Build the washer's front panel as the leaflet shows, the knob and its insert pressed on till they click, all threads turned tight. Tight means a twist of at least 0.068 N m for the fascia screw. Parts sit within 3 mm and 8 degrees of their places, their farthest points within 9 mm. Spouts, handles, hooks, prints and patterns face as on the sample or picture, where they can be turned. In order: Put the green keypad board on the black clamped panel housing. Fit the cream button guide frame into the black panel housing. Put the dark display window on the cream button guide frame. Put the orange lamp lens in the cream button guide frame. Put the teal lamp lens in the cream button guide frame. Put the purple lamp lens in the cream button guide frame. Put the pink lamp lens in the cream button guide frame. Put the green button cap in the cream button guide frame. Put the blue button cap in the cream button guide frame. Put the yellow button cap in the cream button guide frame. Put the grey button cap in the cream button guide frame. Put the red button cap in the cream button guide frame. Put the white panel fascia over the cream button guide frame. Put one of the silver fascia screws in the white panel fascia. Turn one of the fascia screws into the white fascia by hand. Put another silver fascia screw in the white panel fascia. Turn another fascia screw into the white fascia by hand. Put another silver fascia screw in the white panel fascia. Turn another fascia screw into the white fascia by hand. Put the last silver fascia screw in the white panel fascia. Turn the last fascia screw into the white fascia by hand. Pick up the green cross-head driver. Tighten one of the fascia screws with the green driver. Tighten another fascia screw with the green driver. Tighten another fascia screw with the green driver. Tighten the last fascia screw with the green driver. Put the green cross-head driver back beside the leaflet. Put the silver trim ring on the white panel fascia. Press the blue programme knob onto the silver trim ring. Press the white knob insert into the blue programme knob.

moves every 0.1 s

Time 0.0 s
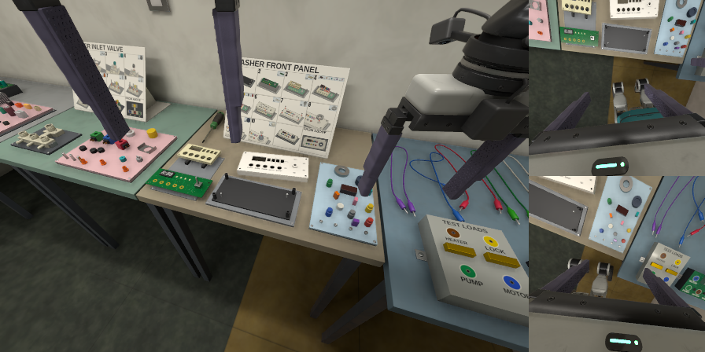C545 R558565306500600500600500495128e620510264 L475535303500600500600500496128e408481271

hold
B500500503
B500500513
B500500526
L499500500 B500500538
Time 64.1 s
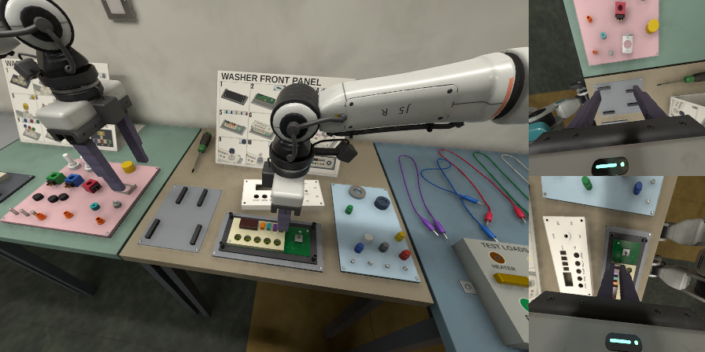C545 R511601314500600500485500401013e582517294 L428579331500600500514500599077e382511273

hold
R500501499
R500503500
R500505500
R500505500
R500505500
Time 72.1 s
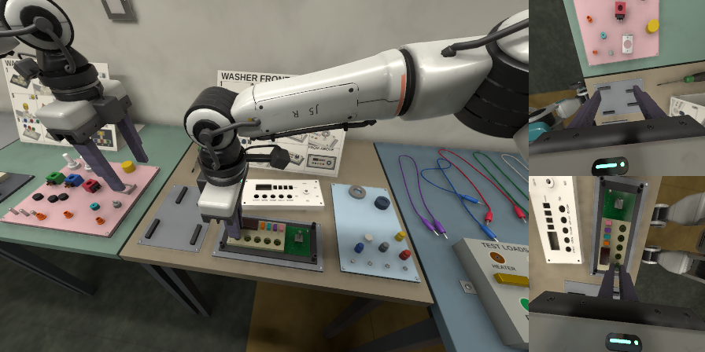C545 R485601309500600500486500401011e557517297 L428579331500600500514500599077e382511273

R500501500
R500503500
R501504500
R501504500
R500505500
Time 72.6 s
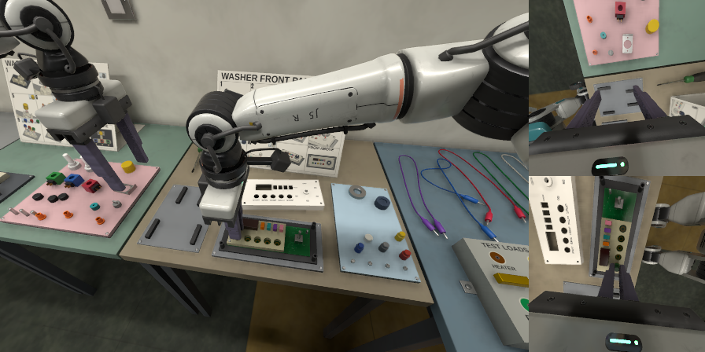C545 R485602309500600500486500401011e558517297 L428579331500600500514500599077e382511273

R500505500
R500505500
R500504500
R500503500500500500506
hold
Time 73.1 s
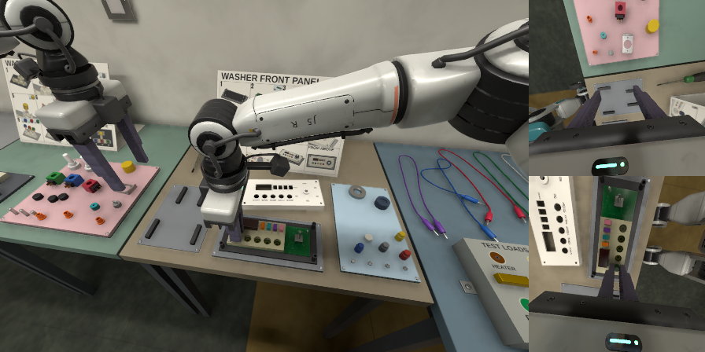C545 R485604309500600500486500401011e557519298 L428579331500600500514500599077e382511273

hold
hold
hold
hold
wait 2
R500494500
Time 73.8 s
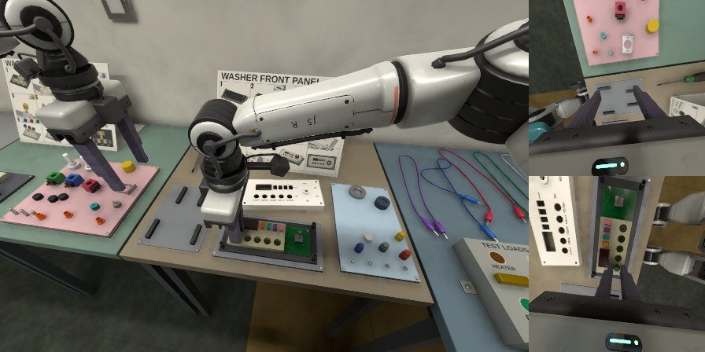C545 R485604309500600500486500401017e557519298 L428579331500600500514500599077e382511273

R502488500
R514482499e515485496
R528480497
R540486496
R547495496
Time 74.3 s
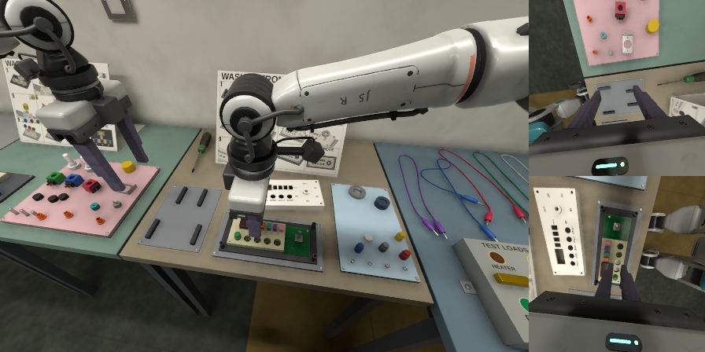C545 R499596308500600501486500401017e569512295 L428579331500600500514500599077e382511273

R549499496
R550500496
R550500496
R550500495
R549500495e543500477
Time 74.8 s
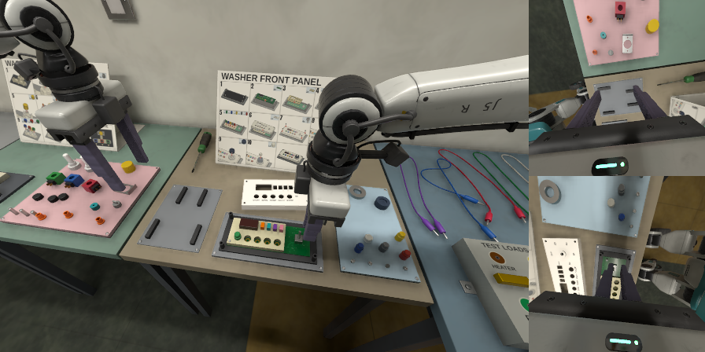C545 R526596305499600500486500401017e595513287 L428579331500600500514500599077e382511272

R549501496e541501474
R547501496
R544501496
R537502497
R528505497
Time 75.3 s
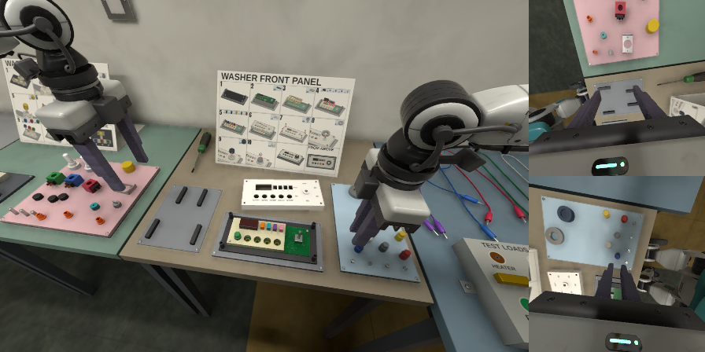C545 R549597303499600500486500401017e615516272 L428579331500600500514500599077e382511273

R517506498
R508506500
R502504500
R500502500
hold
hold
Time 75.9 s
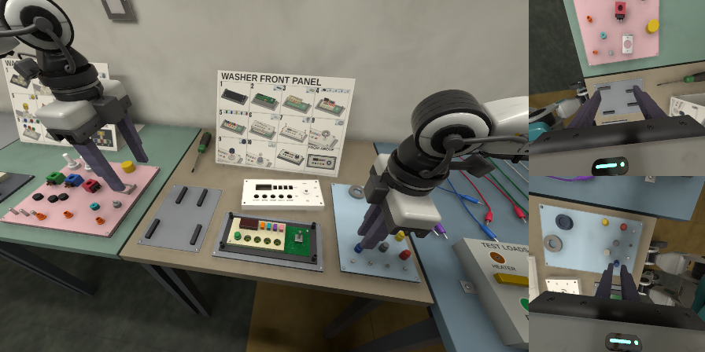C545 R552599303500600500486500401017e618518270 L428579331500600500514500599077e382511273

hold
R500505500
R500510500
R500513500
R500513500
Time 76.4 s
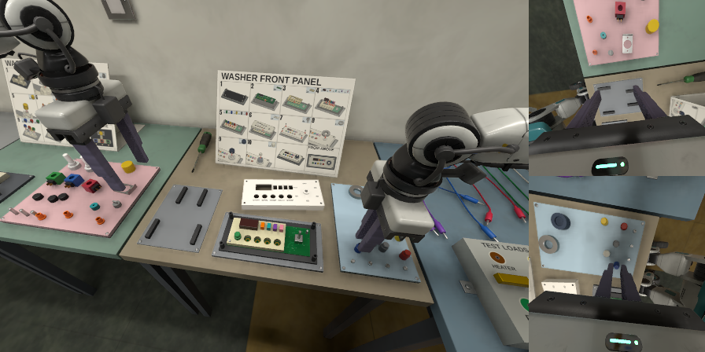C545 R552603303500600500486500401017e618519271 L428579331500600500514500599077e382511273

R500511500e499501502
R500508500
R500504500
R500502500
hold
R500500500500500500492
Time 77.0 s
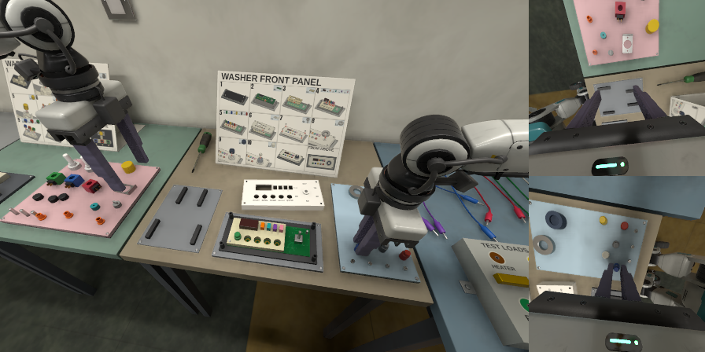C545 R552607303500600500486500401017e618520271 L428579331500600500514500599077e382511273

hold
hold
hold
hold
hold
R500494501500501500497
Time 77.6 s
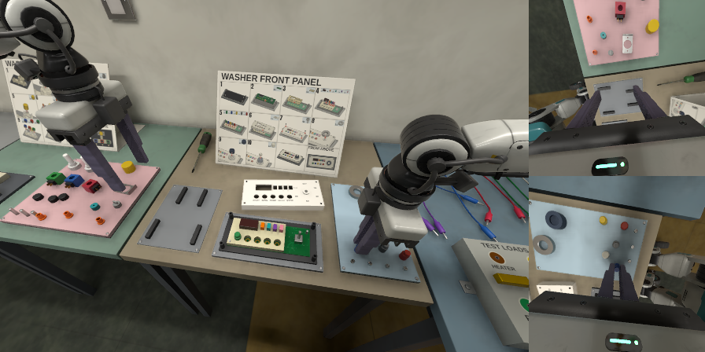C545 R552607303500600500486500401012e618520271 L428579331500600500514500599077e382511273

R499485501
R494473501
R486466501
R471472502
R457484503e468483525
